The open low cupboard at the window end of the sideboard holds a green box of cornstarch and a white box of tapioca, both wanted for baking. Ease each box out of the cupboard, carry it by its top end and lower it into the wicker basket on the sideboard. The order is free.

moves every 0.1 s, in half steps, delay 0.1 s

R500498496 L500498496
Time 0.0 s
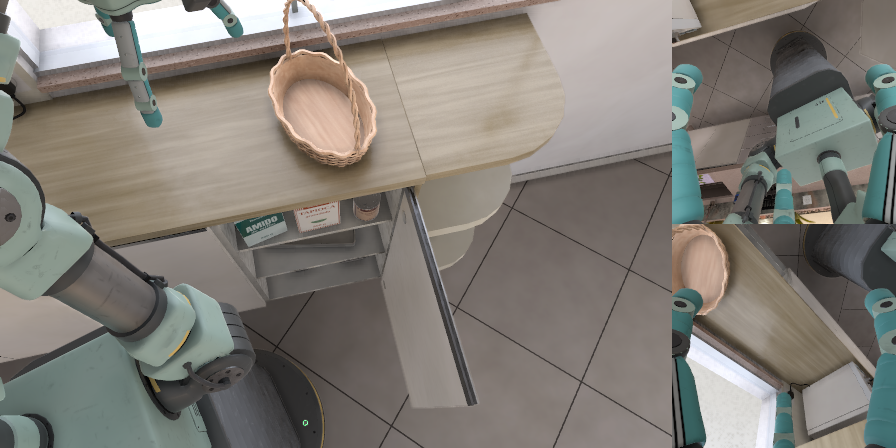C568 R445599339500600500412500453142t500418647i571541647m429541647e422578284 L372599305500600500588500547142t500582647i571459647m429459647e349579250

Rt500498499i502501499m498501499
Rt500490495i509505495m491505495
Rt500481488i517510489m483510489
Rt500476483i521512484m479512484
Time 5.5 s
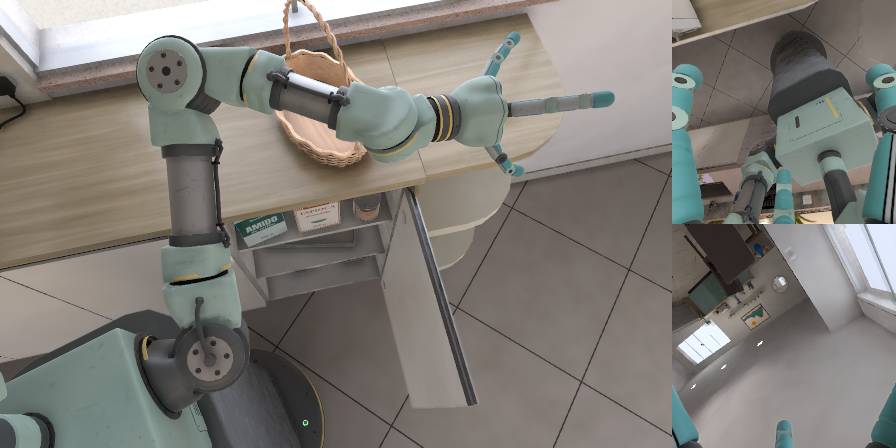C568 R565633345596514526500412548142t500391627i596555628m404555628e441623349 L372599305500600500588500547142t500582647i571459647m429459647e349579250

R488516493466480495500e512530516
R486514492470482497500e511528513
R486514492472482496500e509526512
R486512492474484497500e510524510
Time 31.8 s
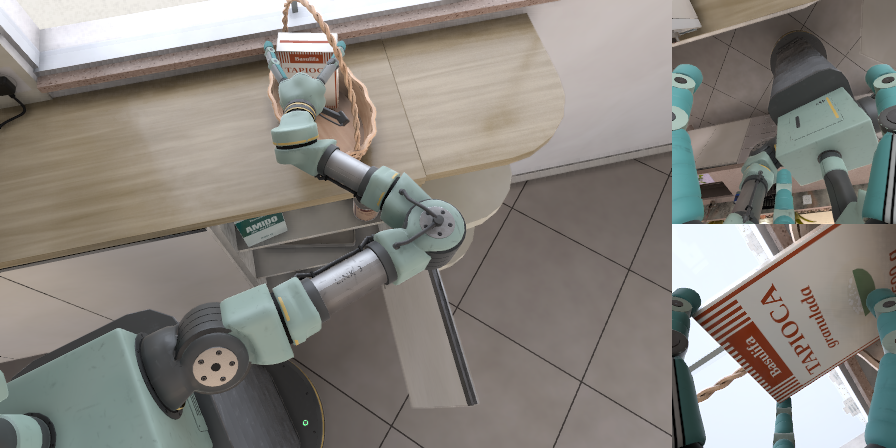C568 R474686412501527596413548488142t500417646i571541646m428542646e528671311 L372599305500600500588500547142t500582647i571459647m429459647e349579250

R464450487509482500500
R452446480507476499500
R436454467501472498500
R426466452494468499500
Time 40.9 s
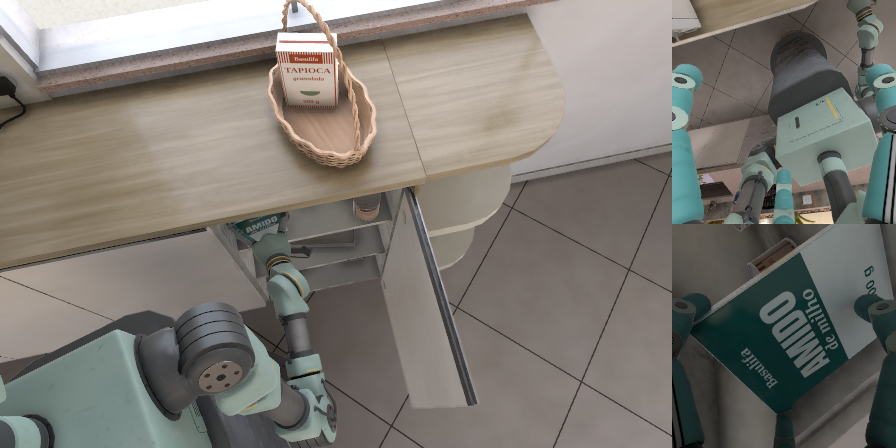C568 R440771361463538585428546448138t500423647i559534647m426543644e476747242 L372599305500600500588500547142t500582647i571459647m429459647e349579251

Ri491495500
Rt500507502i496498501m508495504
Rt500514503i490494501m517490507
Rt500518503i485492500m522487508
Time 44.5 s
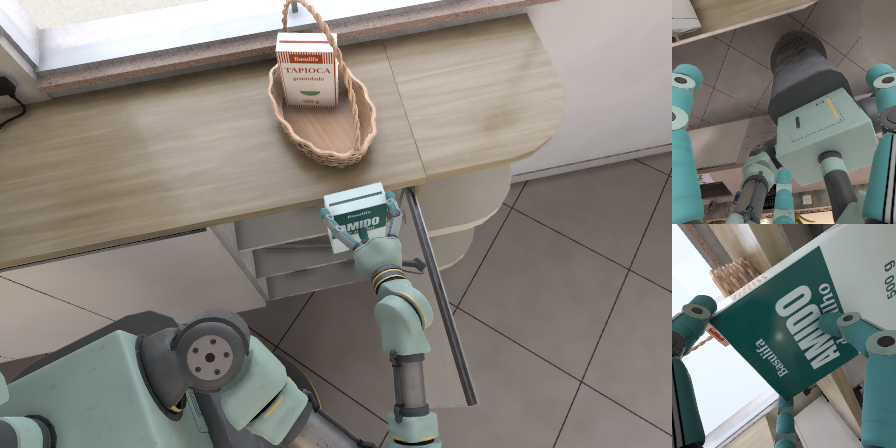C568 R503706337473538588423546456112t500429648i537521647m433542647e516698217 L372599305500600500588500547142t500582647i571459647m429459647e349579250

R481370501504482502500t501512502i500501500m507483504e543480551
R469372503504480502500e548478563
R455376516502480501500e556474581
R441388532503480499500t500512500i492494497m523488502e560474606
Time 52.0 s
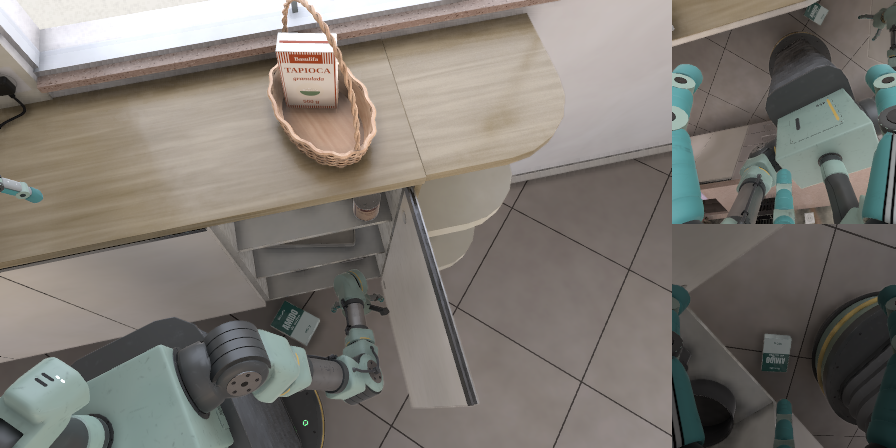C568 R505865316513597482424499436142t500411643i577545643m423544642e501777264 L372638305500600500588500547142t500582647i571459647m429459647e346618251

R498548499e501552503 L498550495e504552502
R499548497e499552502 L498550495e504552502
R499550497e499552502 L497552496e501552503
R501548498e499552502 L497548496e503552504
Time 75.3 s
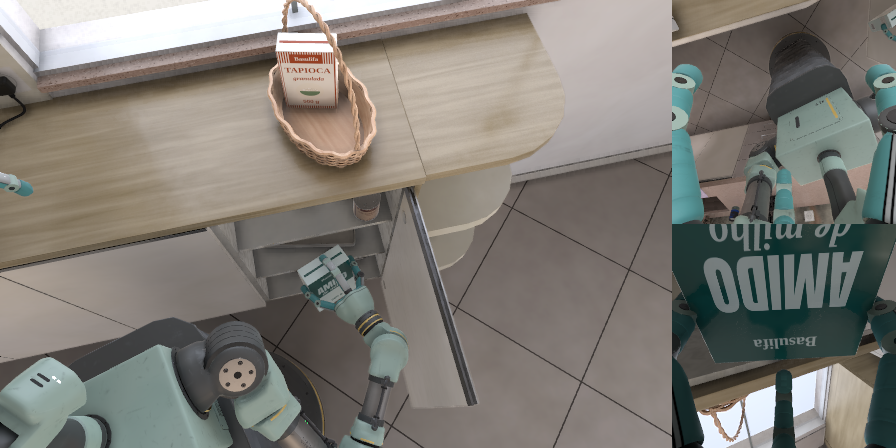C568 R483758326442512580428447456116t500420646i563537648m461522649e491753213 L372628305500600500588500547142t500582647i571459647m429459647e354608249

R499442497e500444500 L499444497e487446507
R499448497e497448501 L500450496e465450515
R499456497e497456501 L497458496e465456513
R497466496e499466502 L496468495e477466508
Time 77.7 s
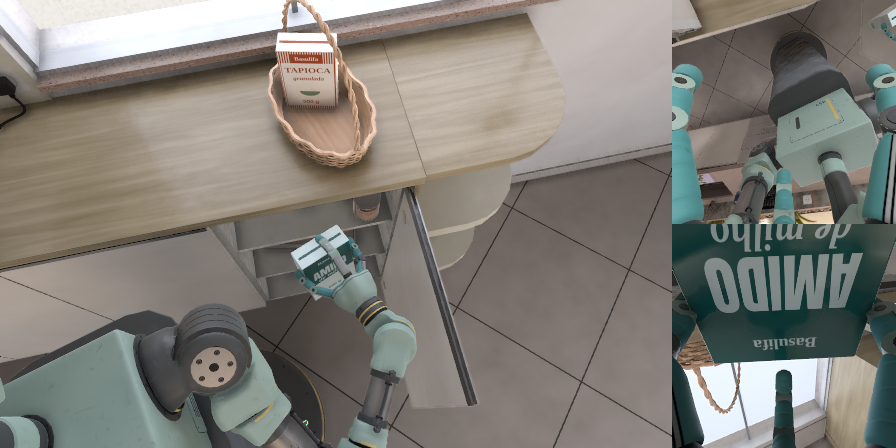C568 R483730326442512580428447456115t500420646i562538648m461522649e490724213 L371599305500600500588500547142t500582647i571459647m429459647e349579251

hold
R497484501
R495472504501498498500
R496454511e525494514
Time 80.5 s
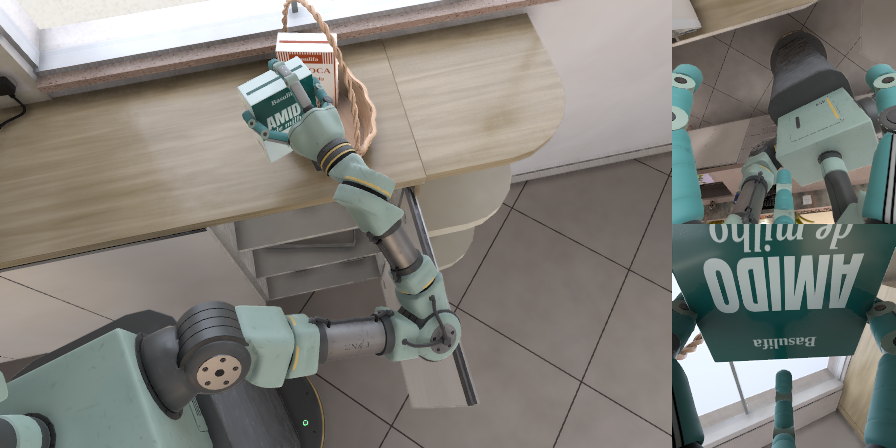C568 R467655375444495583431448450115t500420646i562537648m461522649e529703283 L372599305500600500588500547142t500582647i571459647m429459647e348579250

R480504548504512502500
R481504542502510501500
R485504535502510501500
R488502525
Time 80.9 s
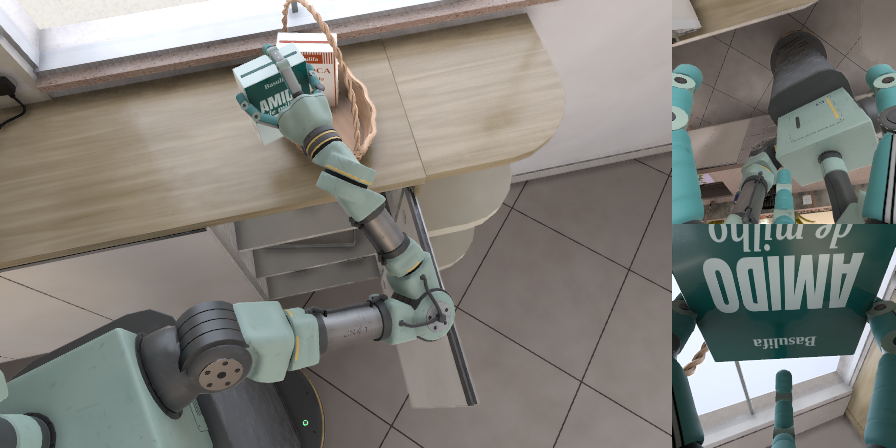C568 R463656384449494586428448454116t500420646i563537648m461522649e527704290 L372599305500600500588500547142t500582647i571459647m429459647e348579250

R493500517502506501500
R493496508
R497494501
hold
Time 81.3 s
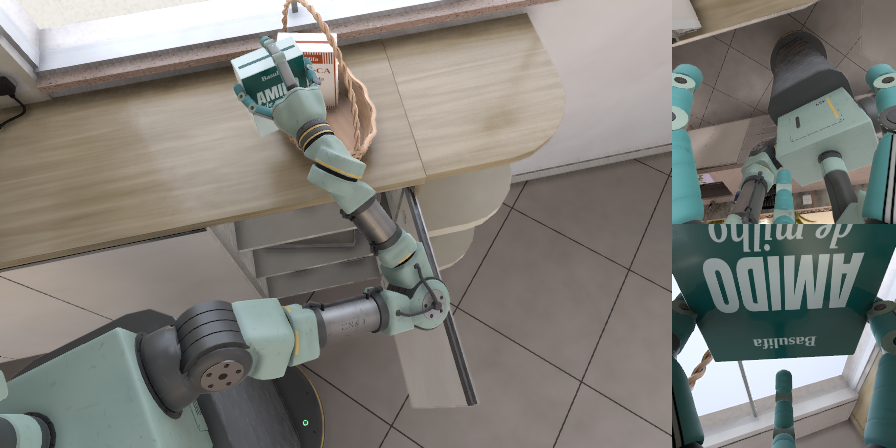C568 R462657388452493587427448456116t500420646i563537648m461522649e526704293 L372599305500600500588500547142t500582647i571459647m429459647e348579250

hold
hold
hold
R497494494
R498492492
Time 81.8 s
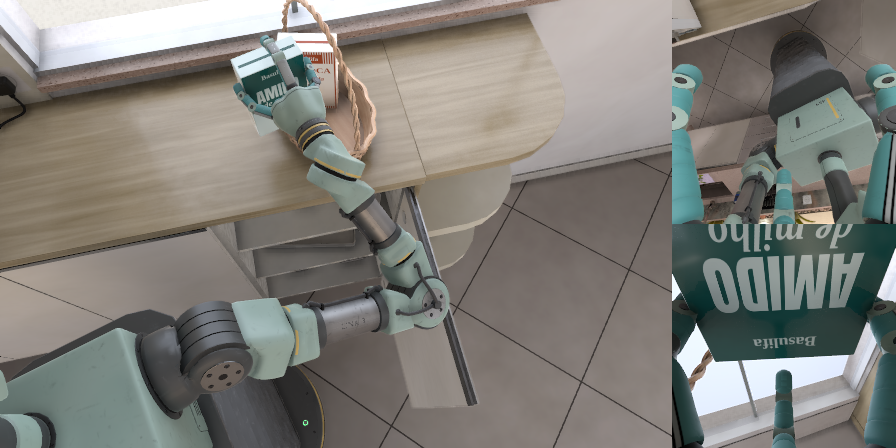C568 R462657388452493588427448456116t500420646i563537648m461522649e526704293 L372599305500600500588500547142t500582647i571459647m429459647e348579250

hold
hold
hold
R500494500500502500500
R504494505500506500500
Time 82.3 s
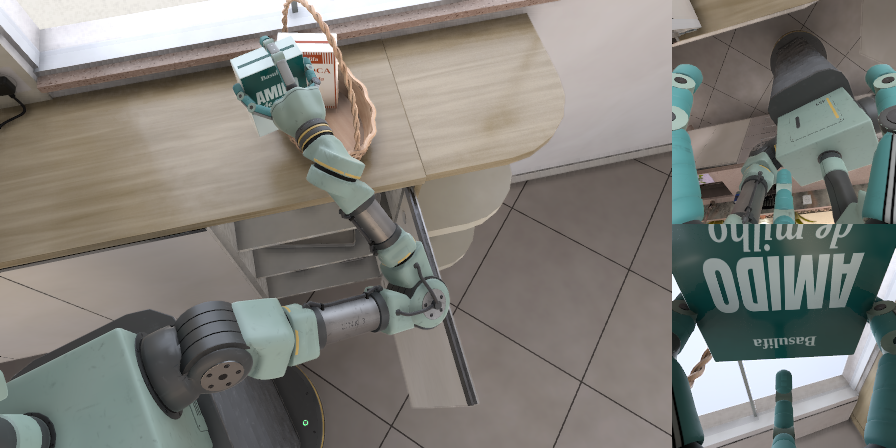C568 R462657387452493588427448456116t500420646i563537648m461522649e526704293 L372599305500600500588500547142t500582647i571459647m429459647e348579250

R509494512502512501500
R513494518502518501500
R517494523502524501500
R520494525502530501500
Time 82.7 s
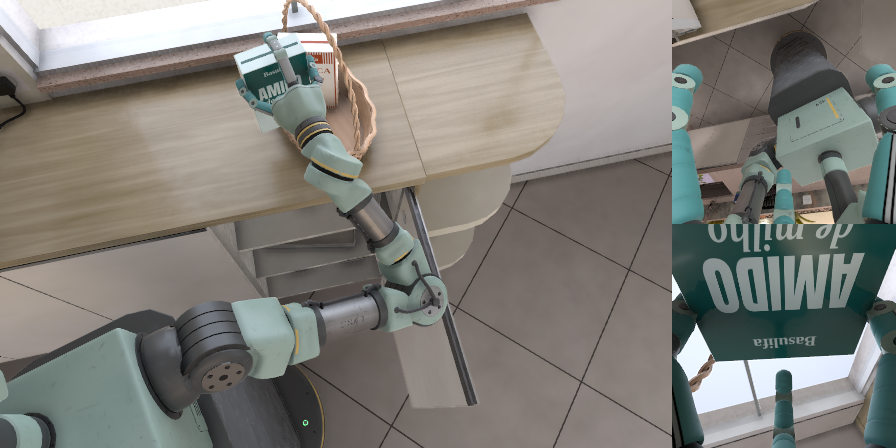C568 R464657390459493591424448461116t500420646i563537648m461522649e524705296 L372599305500600500588500547142t500582647i571459647m429459647e348579250

R520494525502534501500
R518492521504534502500
R516492516504532500500
R513494509503530499500
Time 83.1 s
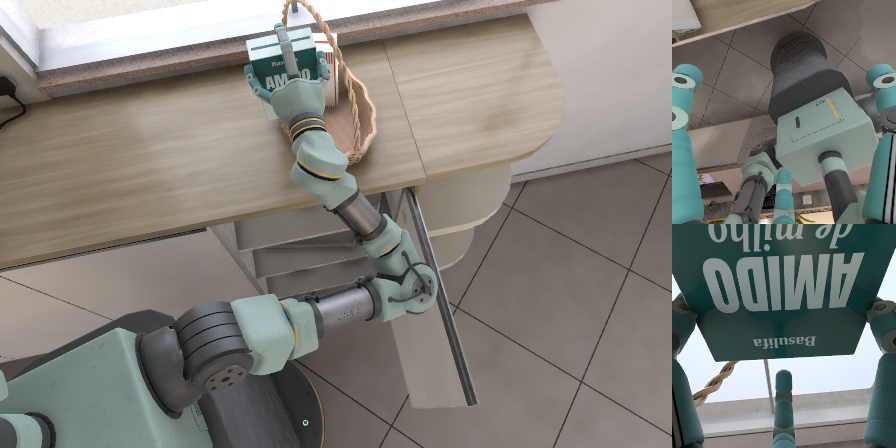C568 R469657395477492597418448476116t500420646i563537648m461522649e520708302 L372599305500600500588500547142t500582647i571459647m429459647e349579250

R511496506502530501500
R510496503502528501500
R508494502502528501500
R507496499503526499500
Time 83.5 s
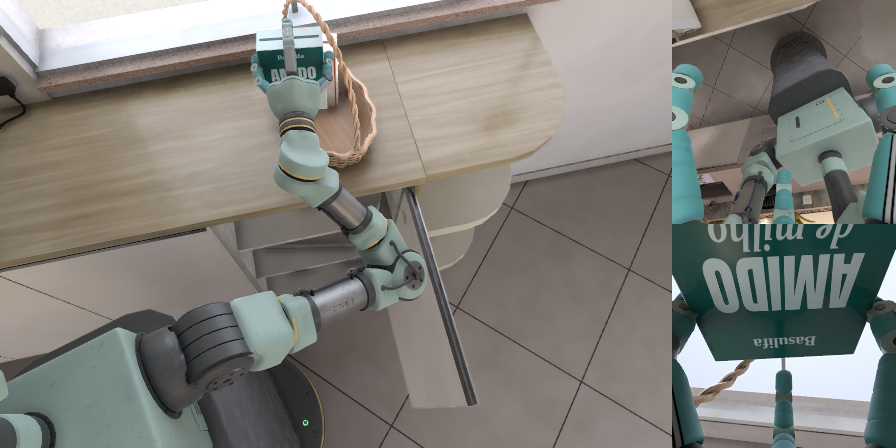C568 R471657397494491599415448490116t500420646i563537648m461522649e516709308 L372599305500600500588500547142t500582647i571459647m429459647e348579250

R505496496503526499500
R505498496502526501500
R504496493502524501500
R502496492502524501500
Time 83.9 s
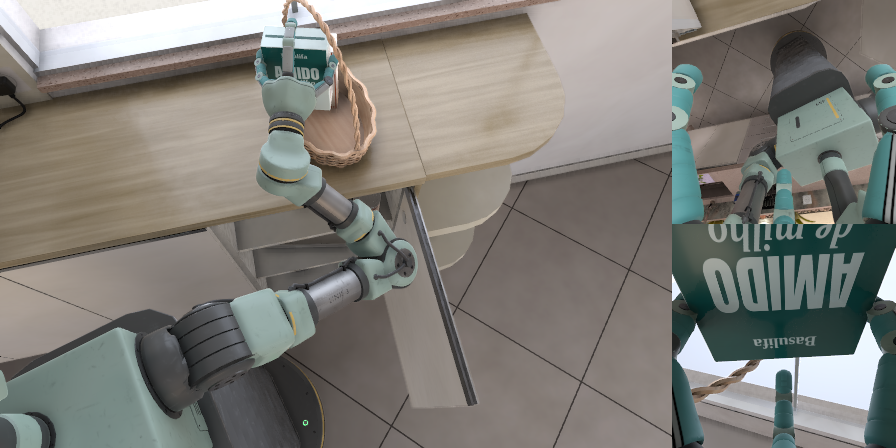C568 R473658398510490599415448503116t500420646i563537648m461522649e512710314 L372599305500600500588500547142t500582647i571459647m429459647e349579250

R502498492500522500500
R502498492500522500500
R503498490501520498500i478480503
R501498489503520499500e468512526
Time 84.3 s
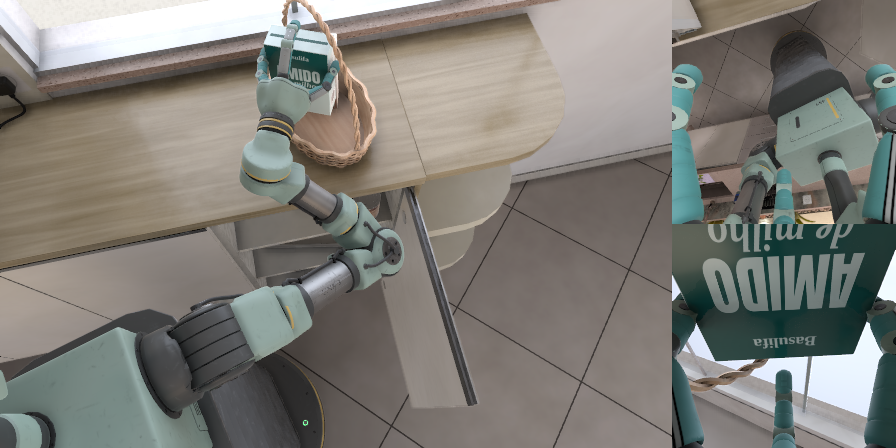C568 R474658397523490597416448514116t500420646i563537648m461522649e506712319 L372599305500600500588500547142t500582647i571459647m429459647e349579250

R501498487503522499500e465514526
R501498487502522501500e459516528
R502500485500524500500e455518528
R502504485500522500500e457520520
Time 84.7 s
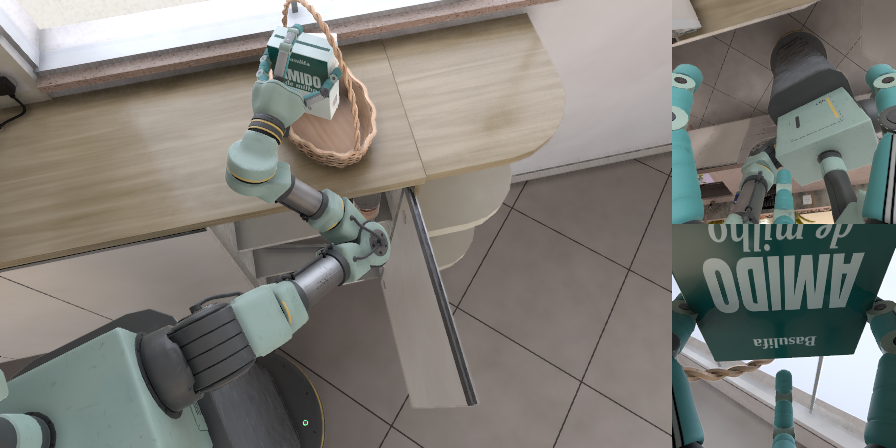C568 R475659395535489593418448525116t500420646i563537648m461522649e499715324 L372599305500600500588500547142t500582647i571459647m429459647e349579250

R507516483501522498500e470522504
R510530485503518499500e490526485
R514546487503512499500e511524467
R514556492e525522454
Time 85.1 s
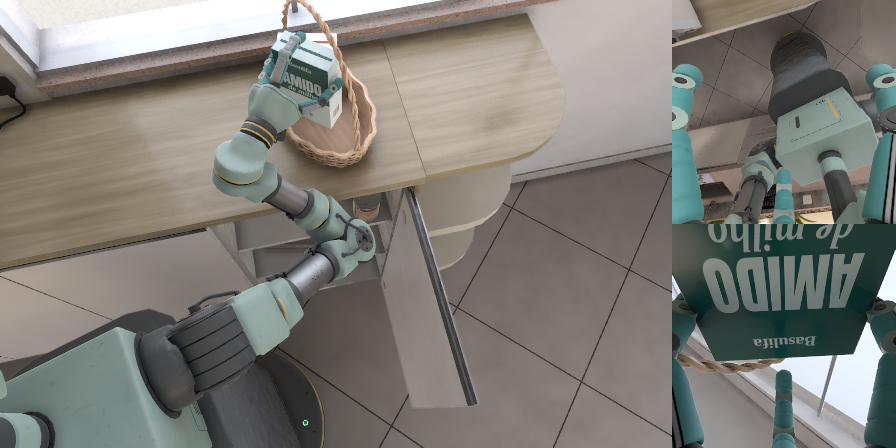C568 R477663393546489588422448534116t500420646i563537648m461522649e496719322 L372599305500600500588500547142t500582647i571459647m429459647e349579250

R511560492500502500500e530520450
R508560493e526516453
R505552496e522514460
R502544496e517510468
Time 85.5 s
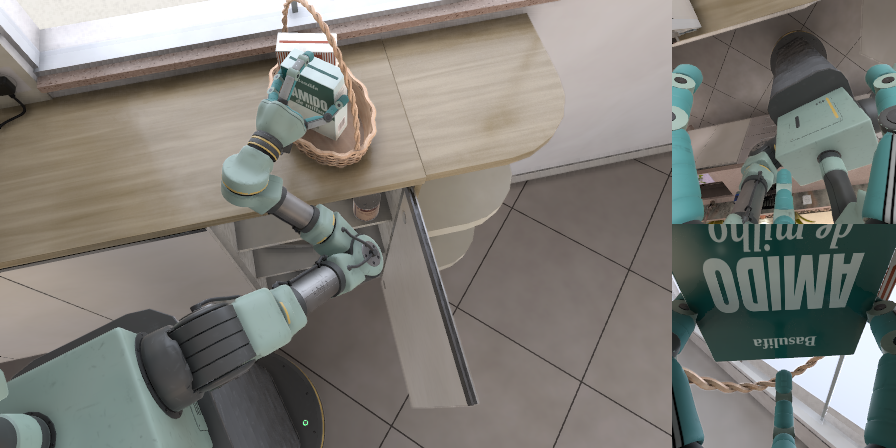C568 R479674393547489587422448536116t500420646i563537648m461522649e500723314 L372599305500600500588500547142t500582647i571459647m429459647e349579250

R502528496e513506477
R500520496e509504484
Re507500492
hold
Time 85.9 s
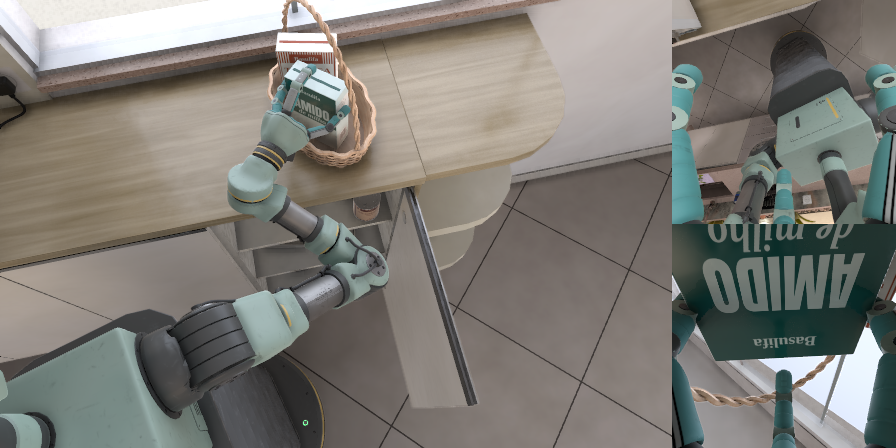C568 R479680393547489587422448536116t500420646i563537648m461522649e502724310 L372599305500600500588500547142t500582647i571459647m429459647e349579250

hold
hold
R499498497t500509503i483486503
Rt500503501i495495502
Rt500499500i501500500m499500500
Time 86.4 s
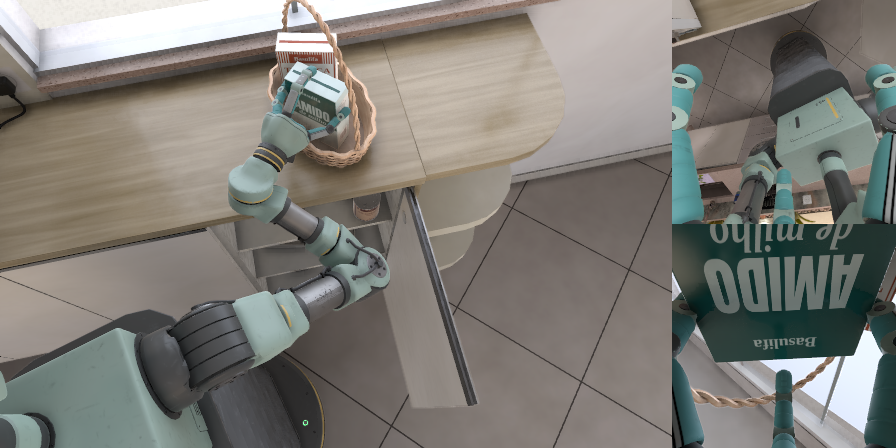C568 R479680393547489587422448536117t500420646i563539648m461522649e502724310 L372599305500600500588500547142t500582647i571459647m429459647e349579250

Rt500498500i502500500m498501500
Rt500497500i503500501m496502500
Rt500497500i503500501m495503500
Rt500494498i512504495m484510498
Rt500491494i521509486m472517498
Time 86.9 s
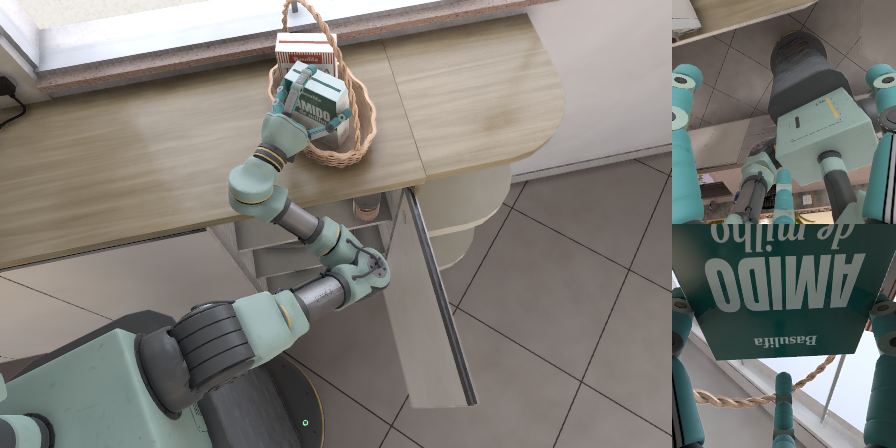C568 R479680393547489587422448535131t500414645i569542647m454526648e502724310 L372599305500600500588500547142t500582647i571459647m429459647e349579250

Rt500490493m470517495
R500496496t500497498i507504495
Rt500504503i498499502
Rt500507505i494496505m497502499
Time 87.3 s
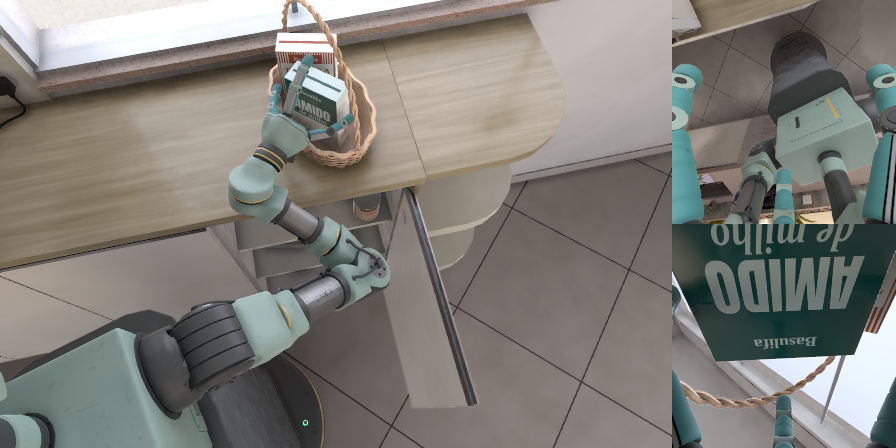C568 R479680393547489587422448536142t500408641i584549637m426543644e502724310 L372599305500600500588500547142t500582647i571459647m429459647e349579250

Ri493496505
Rt500503501i493496504
Ri495497503
hold
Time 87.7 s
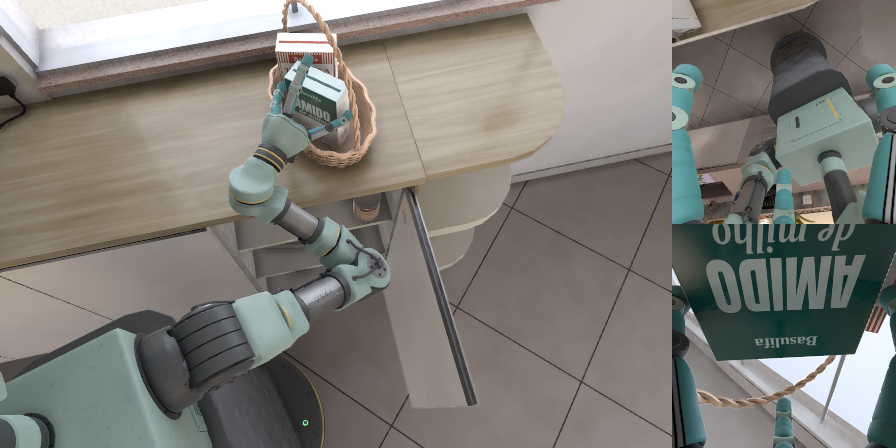C568 R479680393547489587422448536142t500413644i576544643m424544644e502724310 L372599305500600500588500547142t500582647i571459647m429459647e349579250

hold
R499490497499500502500
R498482495496502503500
R498472495
R496466495495504502500
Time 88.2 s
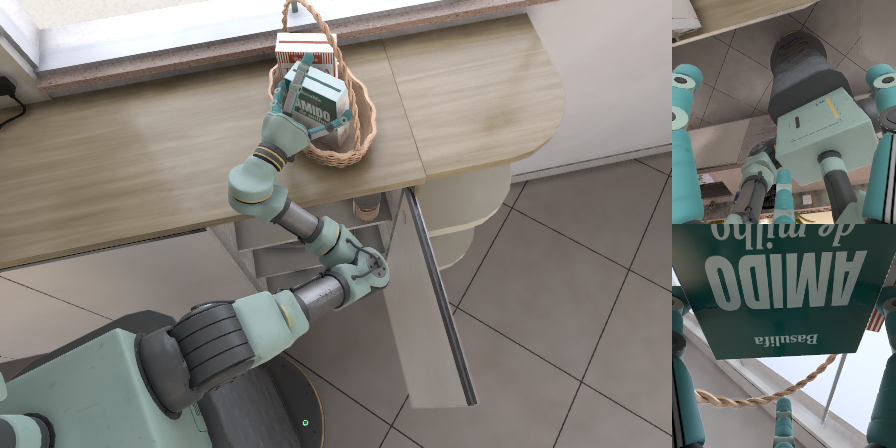C568 R479679393548490587423448537142t500413644i575543643m424544644e500724312 L372599305500600500588500547142t500582647i571459647m429459647e349579250

R496458495497506501500
R497452494500506500500
R494448494504506497500
R491446495506504497500
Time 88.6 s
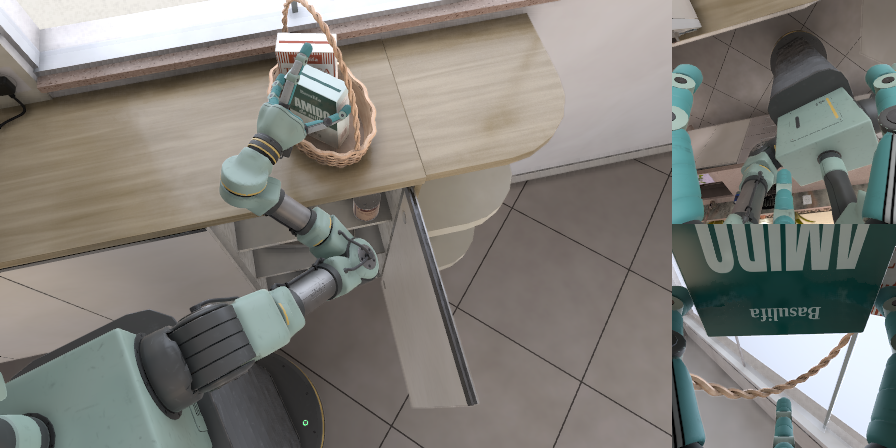C568 R479673392551492586424448540142t500413644i575543643m424544644e495723318 L372599305500600500588500547142t500582647i571459647m429459647e349579250

R484448500506498497500e490476535
R476452507505492498500
R467460514501484498500
R458470518497478501500
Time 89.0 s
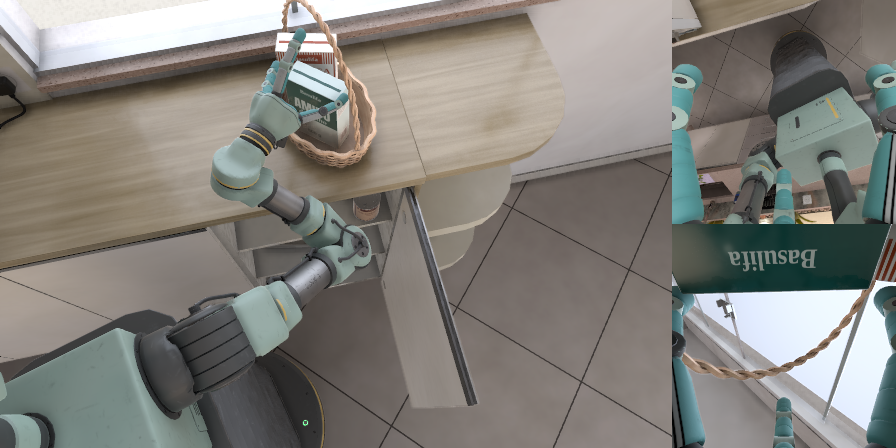C568 R476664393549488586423448537142t500413644i575543643m424544644e493720324 L372599305500600500588500547142t500582647i571459647m429459647e349579250

R453476520494472503500
R446476518491468504500
R441472516490464506500
R437466511489460503500e495470529
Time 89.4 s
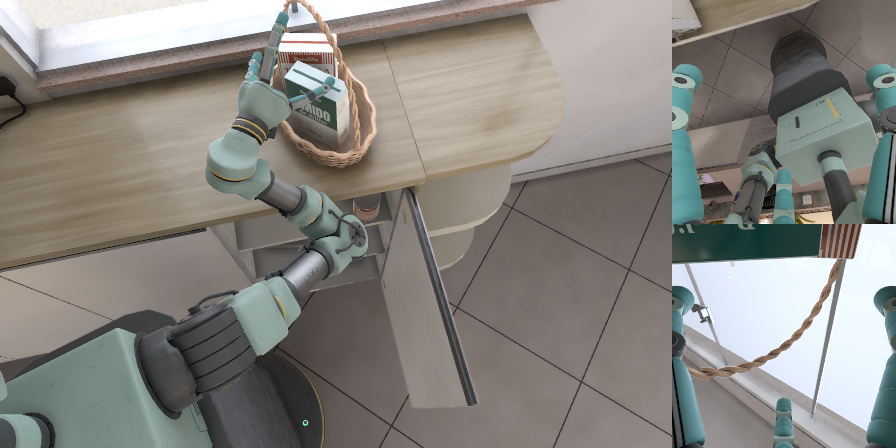C568 R468661397535493593419448526142t500413644i575543643m424544644e490717329 L372599305500600500588500547142t500582647i571459647m429459647e349579250

R432460504490458501500e500462530
R430454498491456500500
R429446493493454501500
R428442490493454501500
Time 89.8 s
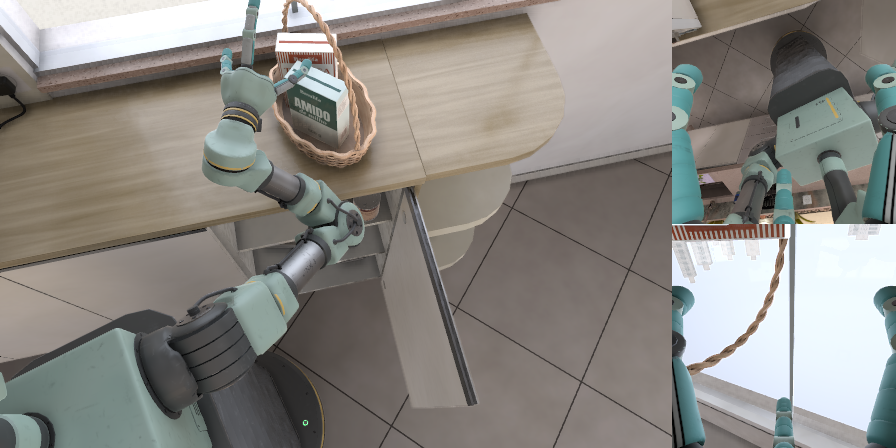C568 R456655399511499599415448509142t500413644i575543643m424544644e490710334 L372599305500600500588500547142t500582647i571459647m429459647e349579250

R430438486496454500500
R432438483497456501500
R442442482498462499500
R449450481500468500500
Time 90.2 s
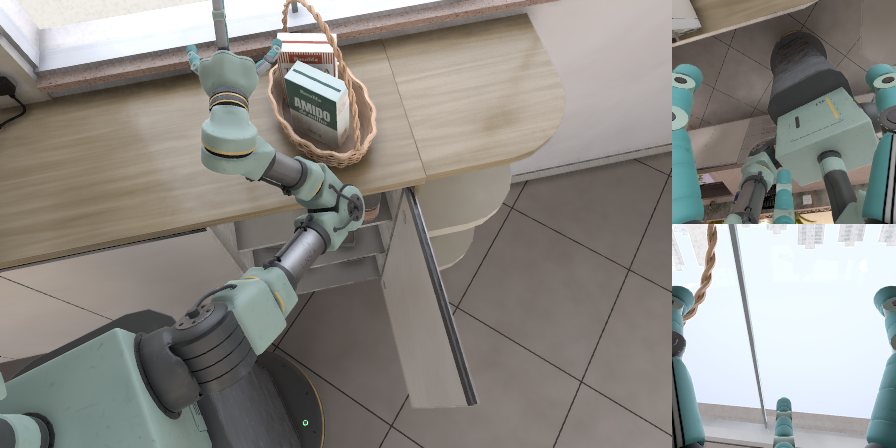C568 R443645398485502599416448488142t500413644i575543643m424544644e490701340 L372599305500600500588500547142t500582647i571459647m429459647e349579250

R463460484500476500500
R472470489500482500500
R484482491
hold
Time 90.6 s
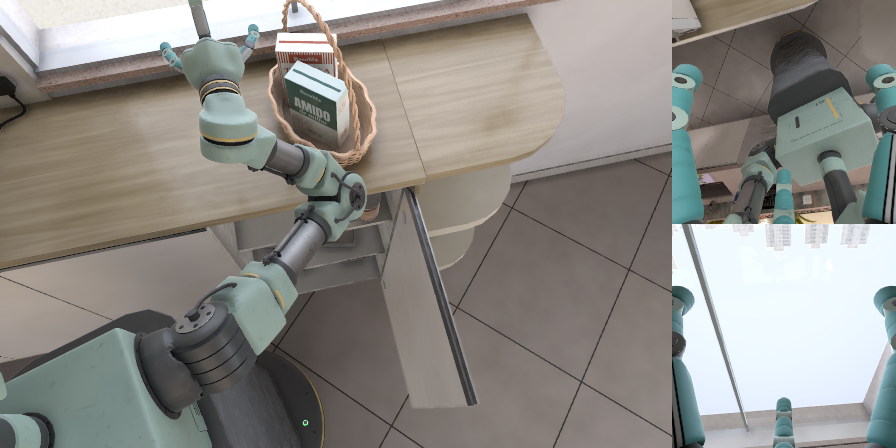C568 R436639396471502596418448477142t500413644i575543643m424544644e491696342 L372599305500600500588500547142t500582647i571459647m429459647e349579250

hold
hold
hold
hold
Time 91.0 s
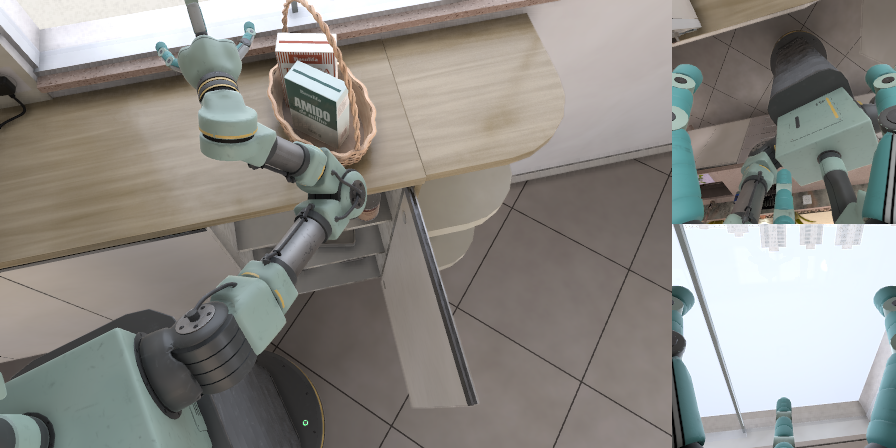C568 R436638395470502595418448476142t500413644i575543643m424544644e491695342 L372599305500600500588500547142t500582647i571459647m429459647e349579250

hold
hold
R497496496
hold
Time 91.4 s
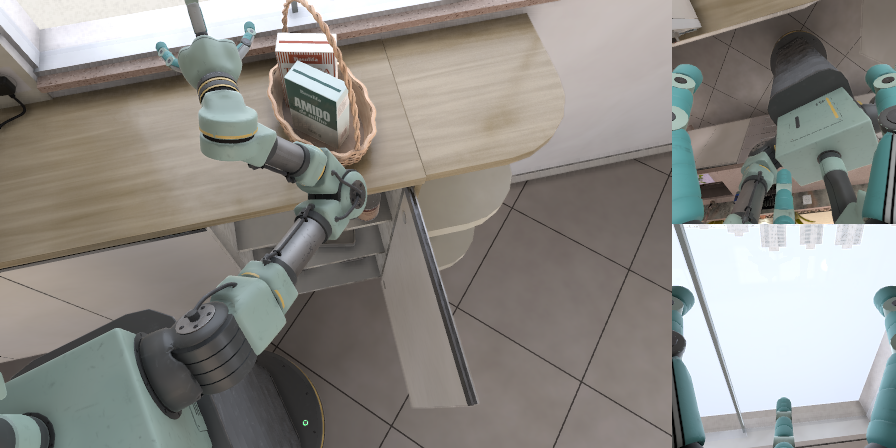C568 R436638395470502596418448476142t500413644i575543643m424544644e491695342 L372599305500600500588500547142t500582647i571459647m429459647e349579250

done
